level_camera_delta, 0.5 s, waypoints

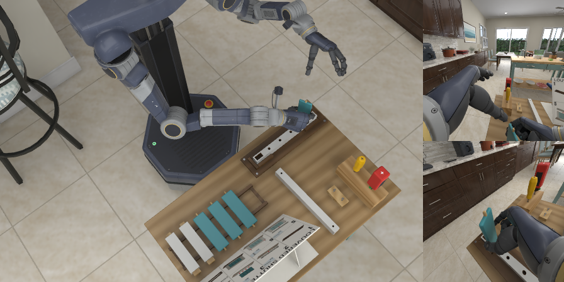R 217 1620 845, 32 72 61, 89 0 -45, 29, tips 15 17 125, 15 77 125, 6 45 63, -10 43 56, -22 41 51. L 270 1416 886, 3 63 -78, -83 44 33, 96, tips 15 12 123, 21 -106 124, 4 -106 125, -13 -107 122, -28 -104 102. Base. Camera 1779, -7 91 41, 100 8 0

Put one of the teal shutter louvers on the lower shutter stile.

R500517500500500500485t501513498i501487498m500500500r500500500l500500500 L500500500t500500500i500500500m500500500 B500500500
